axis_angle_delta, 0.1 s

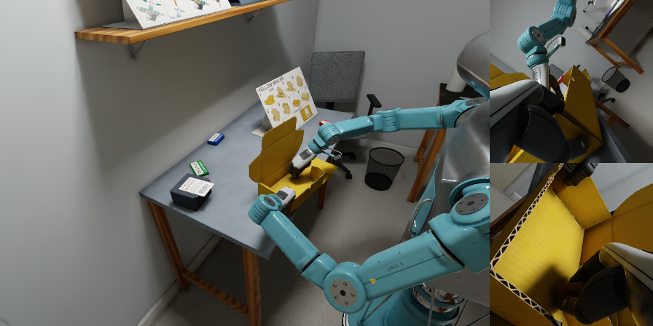R 583 -88 23, 27 -18 -95, 51 86 -2, 0, tips 13 40 123, 18 53 123, 5 50 124. L 529 119 40, 12 -39 -91, 5 92 -38, 14, tips 17 -34 123, 21 -61 124, 4 -65 124. Base. Camera 260 734 734, 47 -65 -60, -83 -55 -5

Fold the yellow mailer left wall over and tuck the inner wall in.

right position: -0.2 0.4 -0.2; rotation: 0.49 0.51 0.71 0.6; thumb: -0.2 2.6 -1.2; index: 0.2 -1.8 -1.0; middle: 0.0 -0.8 -0.5
left position: 0.0 -0.3 0.3; rotation: -0.99 -0.01 -0.14 5.6; gripper: 0.0; thumb: -0.1 -2.1 -0.8; index: 0.0 1.1 -0.4; middle: 0.0 0.6 -0.2
base: 0.0 0.0 0.0
